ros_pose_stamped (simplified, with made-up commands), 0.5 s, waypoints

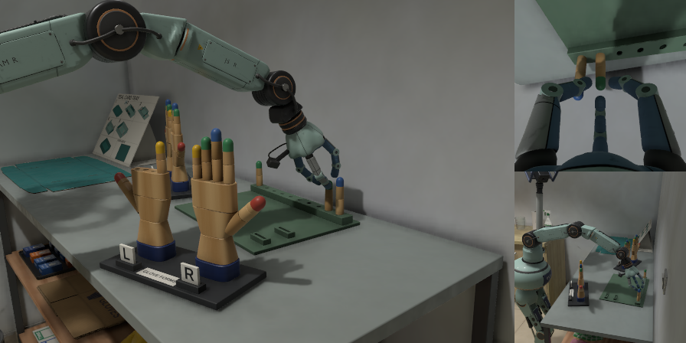R 794 -137 107, 50 -13 -85, 64 72 26, 30, tips 0 -23 147, 20 11 147, -20 11 147. Base. Camera 24 -882 372, 59 78 -22, 79 -61 -3
pose: {position: {x: 0.7940, y: -0.1368, z: 0.1072}, orientation: {x: 0.371, y: 0.889, z: 0.036, w: 0.267}}
gripper: {position: 0.0296}
thumb: {thumb_x: 0.0000, thumb_y: -0.0227, thumb_z: 0.1468}
index: {index_x: 0.0198, index_y: 0.0114, index_z: 0.1465}
middle: {middle_x: -0.0197, middle_y: 0.0114, middle_z: 0.1467}
base: {forward: 0.0000, left: 0.0000, turn_left: 0.000}

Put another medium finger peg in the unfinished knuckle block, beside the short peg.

pose: {position: {x: 0.8014, y: -0.1383, z: 0.0957}, orientation: {x: 0.370, y: 0.888, z: 0.036, w: 0.268}}
gripper: {position: 0.0283}
thumb: {thumb_x: 0.0000, thumb_y: -0.0199, thumb_z: 0.1468}
index: {index_x: 0.0174, index_y: 0.0099, index_z: 0.1465}
middle: {middle_x: -0.0173, middle_y: 0.0100, middle_z: 0.1467}
base: {forward: -0.0002, left: 0.0000, turn_left: 0.000}
